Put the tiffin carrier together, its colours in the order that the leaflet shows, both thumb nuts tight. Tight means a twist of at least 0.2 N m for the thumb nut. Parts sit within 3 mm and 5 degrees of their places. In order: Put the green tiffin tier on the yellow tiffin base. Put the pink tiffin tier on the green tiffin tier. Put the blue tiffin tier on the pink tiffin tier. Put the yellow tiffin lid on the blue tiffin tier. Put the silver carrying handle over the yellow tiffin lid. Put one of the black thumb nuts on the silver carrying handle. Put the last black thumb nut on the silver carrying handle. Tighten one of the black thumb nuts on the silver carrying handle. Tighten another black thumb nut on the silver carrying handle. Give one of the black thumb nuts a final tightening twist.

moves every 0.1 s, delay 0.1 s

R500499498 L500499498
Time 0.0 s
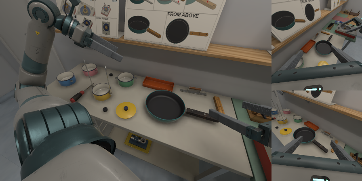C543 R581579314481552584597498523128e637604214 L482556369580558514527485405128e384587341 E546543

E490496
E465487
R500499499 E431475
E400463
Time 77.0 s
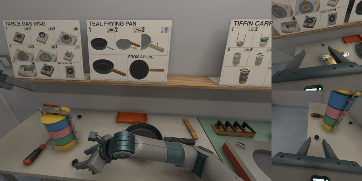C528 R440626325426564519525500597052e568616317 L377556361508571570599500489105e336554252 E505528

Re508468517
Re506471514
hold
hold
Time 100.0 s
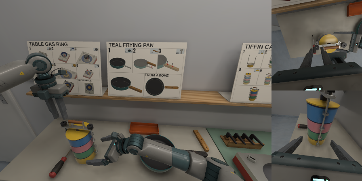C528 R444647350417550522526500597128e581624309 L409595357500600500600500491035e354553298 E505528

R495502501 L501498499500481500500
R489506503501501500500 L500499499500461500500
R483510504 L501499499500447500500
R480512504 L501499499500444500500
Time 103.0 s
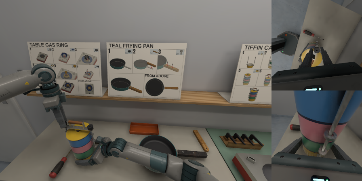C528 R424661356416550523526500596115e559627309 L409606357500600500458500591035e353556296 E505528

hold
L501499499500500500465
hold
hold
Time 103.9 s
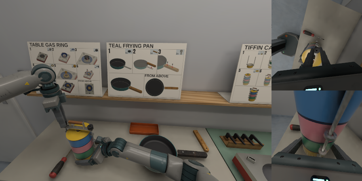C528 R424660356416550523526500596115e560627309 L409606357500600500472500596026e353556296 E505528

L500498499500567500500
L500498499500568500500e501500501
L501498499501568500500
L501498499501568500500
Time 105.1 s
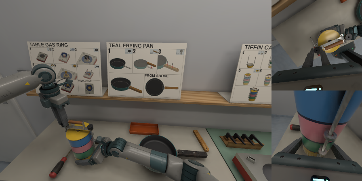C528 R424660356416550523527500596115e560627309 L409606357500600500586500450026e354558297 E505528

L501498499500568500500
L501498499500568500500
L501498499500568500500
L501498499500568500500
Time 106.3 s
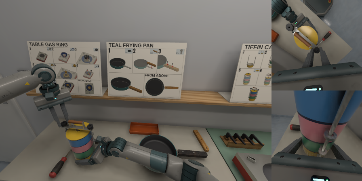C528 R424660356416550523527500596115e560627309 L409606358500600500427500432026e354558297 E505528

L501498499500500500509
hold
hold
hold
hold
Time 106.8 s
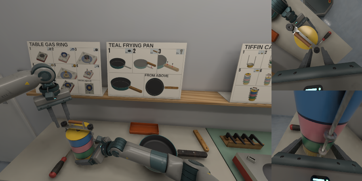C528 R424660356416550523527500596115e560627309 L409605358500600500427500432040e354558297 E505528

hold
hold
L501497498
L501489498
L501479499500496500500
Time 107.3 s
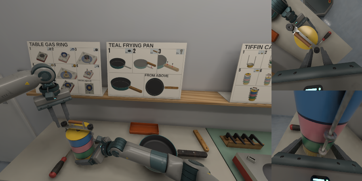C528 R424660356416550523527500596115e560627309 L409605358500600500427500432035e354558297 E505528

L501474499500477500500
L501476499500455500500e502487502
Re499496504 L501484499500438501500e500476498
L501492499500431500500e499465494
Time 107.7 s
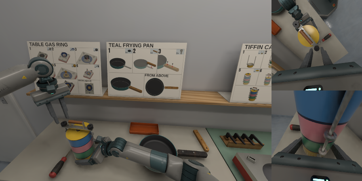C528 R424660356416550523527500596115e559627309 L409598358500600500445500417035e354555298 E505528

L501497499500430500500e499467493
L500499498501430500500
L501499498501431500500e500489497
L501499499500431500500
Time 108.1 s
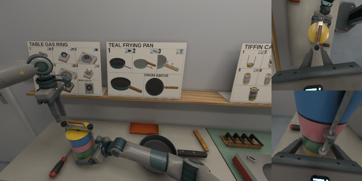C528 R424660356416550523526500596115e560626310 L409596358500600500536500407035e354544295 E505528

L502498499500432500500
L502498499500432500500
L501499499501432500500e500496499
L501499499501432500500
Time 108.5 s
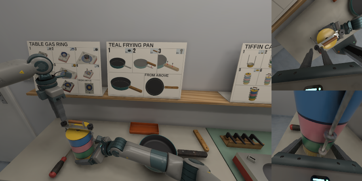C528 R424660356416550523526500596115e560626310 L409596358500600500589500455035e354543295 E505528

L501499498500432500500
L501499498500432500500
L501499499500432500500
L501498499500432500500e501495500
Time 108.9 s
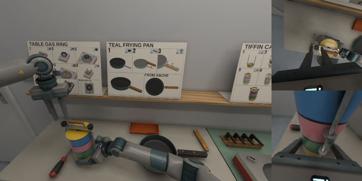C528 R424660356416550523526500596115e560626310 L409596357500600500593500536035e354542295 E505528

L501498499500432500500
L501498499501432500500
L501499499500432500500
L501499499500431500500
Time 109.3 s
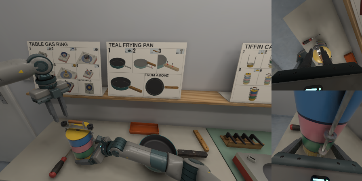C528 R424660356416550523526500596115e560626310 L409596358500600500536500593035e354540294 E505528

L501500499500437500500e501495500
L502507498500457500500
L501513498
L501520498500494500500
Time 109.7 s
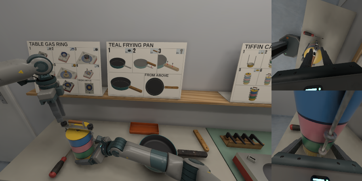C528 R424660356416550523526500596115e560626310 L409598357500600500460500592035e354540294 E505528

L501521499
L502516499
L501509499
hold
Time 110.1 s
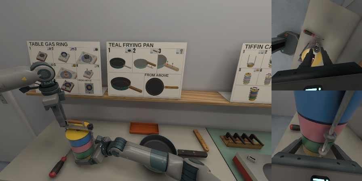C528 R424660356416550523526500596115e560626310 L409604357500600500458500591035e353542294 E505528

hold
hold
L501499499500500500465
hold
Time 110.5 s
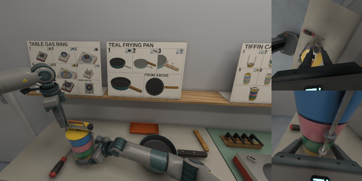C528 R424660356416550523526500596115e560626310 L409605357500600500458500591035e353542294 E505528

hold
hold
hold
L501499499500515500500
L501499499500537500500
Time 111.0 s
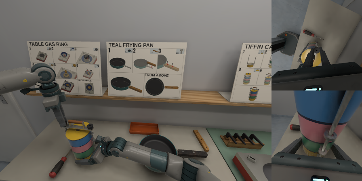C528 R424660356416550523526500596115e560626310 L409605357500600500461500592025e353543294 E505528

L501499499500557500500
L501499499500566501500e501501502
L501499499500568501500
L501499499500568500500
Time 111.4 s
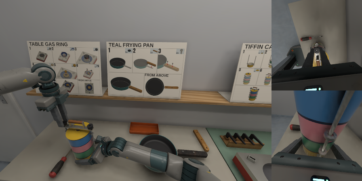C528 R424660356416550523526500596115e560626310 L409605358500600500523500597025e353544294 E505528

L501499499500568500500
L501499499500568500500e500503501
L501499499500568500500
L501499499500568500500
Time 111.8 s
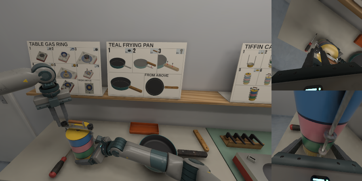C528 R424660356416550523526500596115e560626310 L409605358500600500588500548025e353544294 E505528

L501499499500569500500
L501499499500569500500e501502502
L501499499500568500500
L501499499500568500500
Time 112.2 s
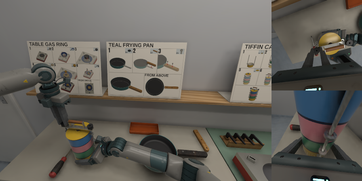C528 R424660356416550523527500596115e560627310 L409605358500600500594500466025e353546294 E505528

L501499499500568500500e501502502
L501499499500569500500
L501499499500568500500
L501499499500568500500e501503502
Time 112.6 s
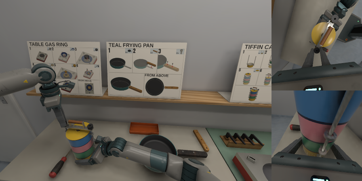C528 R424660356416550523527500596115e560627310 L409605358500600500538500407025e353546295 E505528

L501499499500568500500
L501499499500569500500
L501499499500568500500e501502502
L501499499500554500500
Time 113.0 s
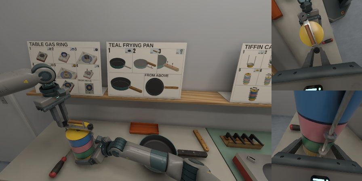C528 R424660356416550523527500596115e560627310 L409606358500600500447500415025e353548295 E505528

L501499499501531500500
hold
hold
hold
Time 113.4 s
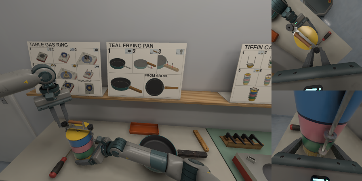C528 R424660356416550523527500596115e560627310 L409606358500600500427500432025e353548295 E505528

L501499499500500500515
L501499499500500500510
hold
hold
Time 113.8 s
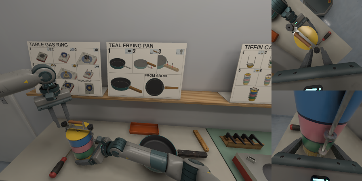C528 R424660356416550523527500596115e560627310 L409606358500600500427500432035e353548295 E505528

L501496499
L501487499
L501478499501495500500
L501474499501476500500
L501478498500455501500e503490502
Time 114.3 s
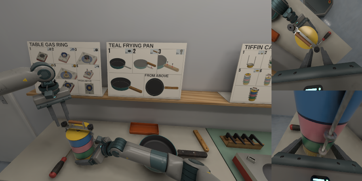C528 R424660356416550523527500596115e560627310 L409603358500600500427500431035e353547295 E505528

L501485499500440500500e503491502
L501493499500436500500e502493501
L501497499500435500500e501497501
L501499498500435500500
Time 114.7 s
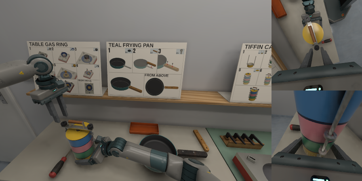C528 R424660356416550523527500596115e560627310 L409596358500600500482500402035e354543295 E505528

L501499499500434500500
L501499499500434500500e501496500
L501499499500434500500
L501498499501435500500
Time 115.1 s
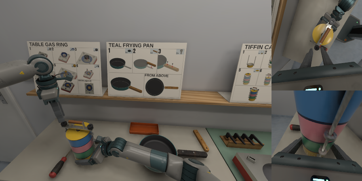C528 R424660356416550523527500596115e560627310 L409597358500600500566500425035e354542295 E505528

L501498498501435500500
L501499498501435500500e500496499
L501499499500435500500
L502499499500435500500
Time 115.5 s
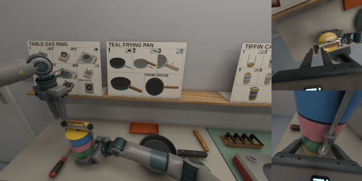C528 R424659356416550523527500596115e560626310 L409596357500600500599500485035e354541294 E505528

L502499499500435500500
L501499499500434500500e501498501
L501498499500434500500
L501498499500434500500
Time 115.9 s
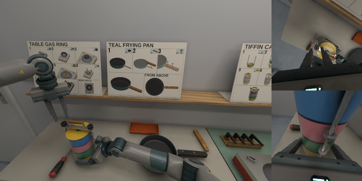C528 R424660356416550523526500596115e560626310 L409597358500600500580500561035e354540294 E505528

L501499498501435500500e501496500
L501499498501435500500
L501499499500435500500
L501500499500440500500e502495501
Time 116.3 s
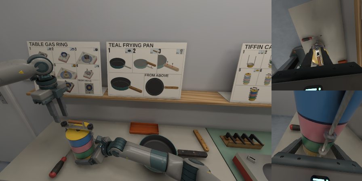C528 R424660356416550523526500596115e560626310 L409597357500600501501499600035e354539294 E505528

L501506499500459500500
L501513499500480500500
L501519498
L500521499
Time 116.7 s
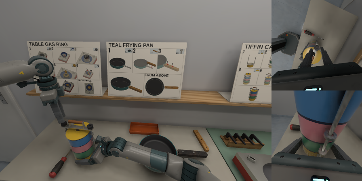C528 R424660356416550523526500596115e560626310 L409599358500600500457500590035e354538294 E505528

L501517498
L501510499
hold
L501500499
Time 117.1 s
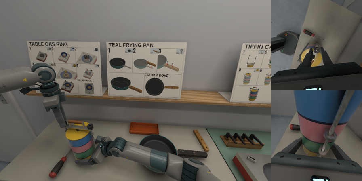C528 R424660356416550523526500596115e560626310 L409605357500600500456500590035e353541294 E505528

hold
hold
L501499499500500500465
hold
hold
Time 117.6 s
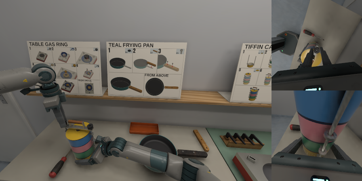C528 R424660356416550523526500596115e560626310 L409605358500600500457500590026e353541294 E505528

hold
L501498499500505500500
L501498499500525500500
L501498499500548500500
L501499499500563500500e501502502
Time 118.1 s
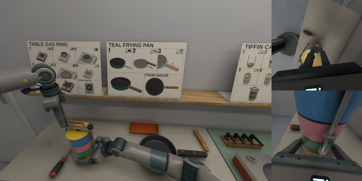C528 R424660356416550523527500596115e560626310 L409605358500600500465500594026e353541294 E505528

L501499499500567500500
L501498499500568500500
L501498499500568500500
L501498499500569500500e501502502
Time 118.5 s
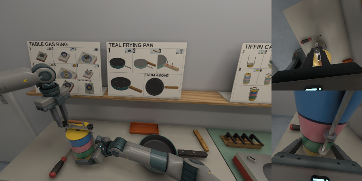C528 R424660356416550523527500596115e560627310 L409605358500600500551500586026e353543294 E505528

L501498499500568500500
L501499499500569500500
L501499499500568500500
L501499499500569500500e501502502
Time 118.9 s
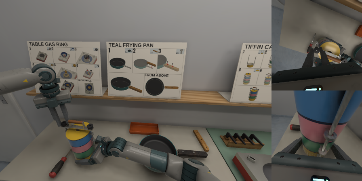C528 R424660356416550523527500596115e560627310 L409606358500600500596500530026e353543294 E505528

L501499499501568500500
L501499499500569500500
L501498499500568500500e501502502
L501498499500568500500
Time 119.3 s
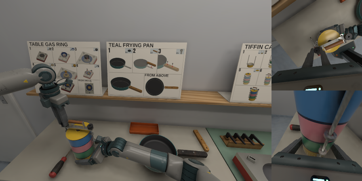C528 R424660356416550523527500596115e560627310 L409606358500600500586500449026e353544294 E505528

L501499499500568500500
L501499499500569500500e501502502
L501499499500569500500
L501499499500569500500
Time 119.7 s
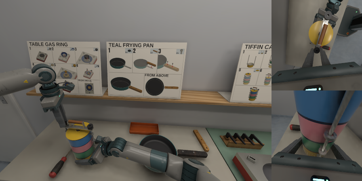C528 R424660356416550523527500596115e560627310 L409606358500600500508500400026e353545294 E505528

L501498499500568500500
L501498499500563500500e501502502
L501498499500543500500
hold
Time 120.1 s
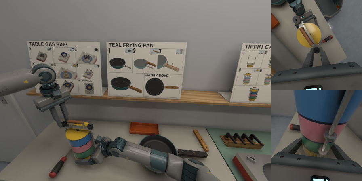C528 R424660356416550523527500596115e560627310 L409606358500600500441500420026e353546295 E505528

hold
hold
L501498499500500500514
L501498499500500500509
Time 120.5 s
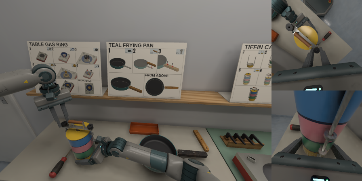C528 R424660356416550523527500596115e560627310 L409606358500600500427500432028e353546295 E505528

hold
hold
hold
L501493499
L501483499
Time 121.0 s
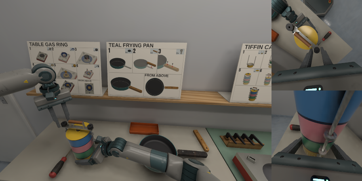C528 R424660356416550523527500596115e560627310 L409606358500600500427500432035e353546295 E505528

L501475499501486500500
L502474499501465500500
L501481498500446500500e503488501
L501490499500437500500
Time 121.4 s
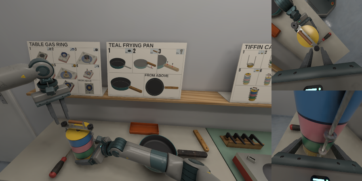C528 R424660356416550523527500596115e560627310 L409599358500600501439500421035e353544295 E505528

L501496499500435500500
L501498499500435500500
L501498499500435500500
L501499499500434500500e501495500
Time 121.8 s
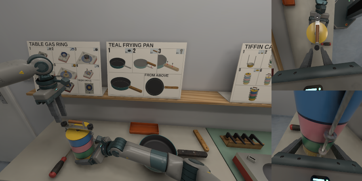C528 R424660356416550523527500596115e560627310 L409597358500600500512500401035e354541295 E505528

L502499498500434500500
L501499498500435500500
L501498498501435500500
L501499499501435500500
